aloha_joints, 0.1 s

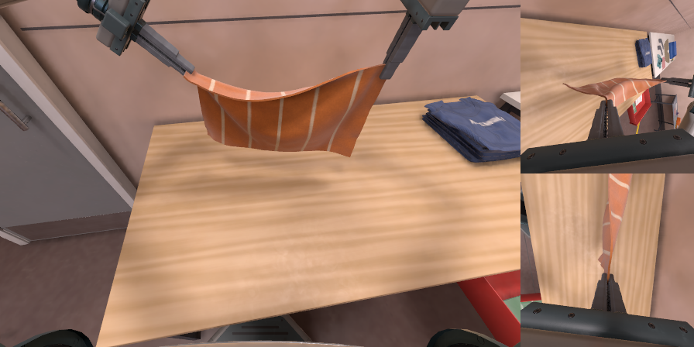R joints 114 47 -88 98 101 -101 -37, 619 -288 1212, 18 0 -98, 98 0 18, 3. L joints 114 49 -102 89 141 -68 35, 638 172 1209, 1 -71 -71, 0 -71 71, 4. Torso joints 713. Base. Head 0 50. Camera 133 0 1434, 64 0 -77, 0 -100 0
[1.988, 0.852, -1.775, 1.553, 2.459, -1.192, 0.603, 0.03, 1.992, 0.819, -1.527, 1.713, 1.766, -1.763, -0.654, 0.02, 0.713, 0.000, 0.000, 0.000, -0.001, 0.874]

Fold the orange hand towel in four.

[1.987, 0.851, -1.775, 1.553, 2.459, -1.191, 0.604, 0.05, 1.992, 0.820, -1.527, 1.714, 1.765, -1.762, -0.658, 0.00, 0.713, -0.001, -0.008, 0.085, -0.001, 0.874]
